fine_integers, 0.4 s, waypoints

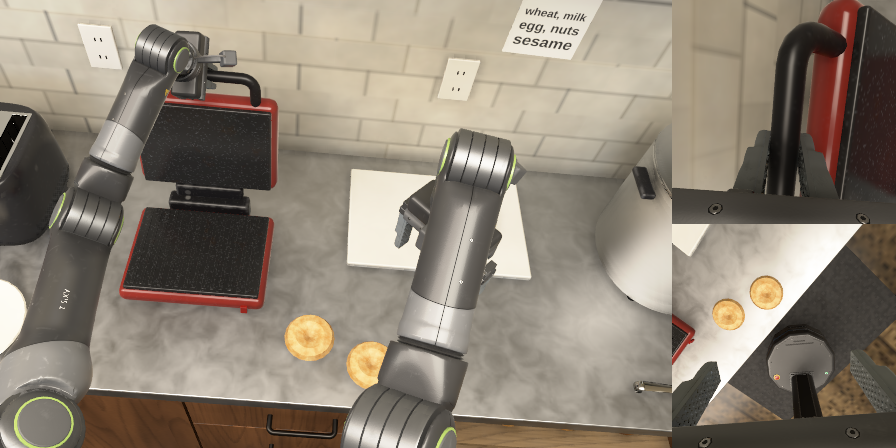R 610 76 467, 0 0 -100, 0 -100 0, 110. L 657 674 358, 57 32 -76, -55 -54 -63, 22. Camera 197 -105 1137, 43 39 -81, 74 -67 8
60974,7587,46689,31391,-7,-43,11000,65693,67405,35839,-22932,10416,-5499,2191

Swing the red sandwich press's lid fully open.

60988,7590,46651,31390,-6,-49,11000,65702,67378,35790,-22916,10311,-5485,4345
